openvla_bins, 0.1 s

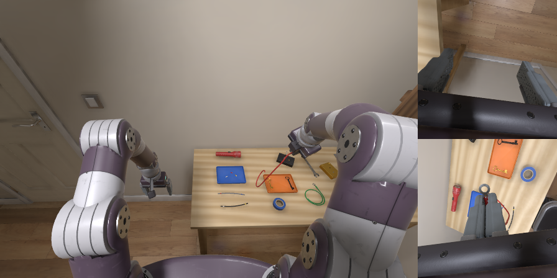R 334 45 685, 14 37 92, 41 82 -39, 6. L -225 238 798, 0 72 70, -100 1 -1, 94. Base. Camera 911, 0 -72 -70

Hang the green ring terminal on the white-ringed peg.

129 128 128 128 128 128 0 128 128 128 128 128 128 255 128 120 127
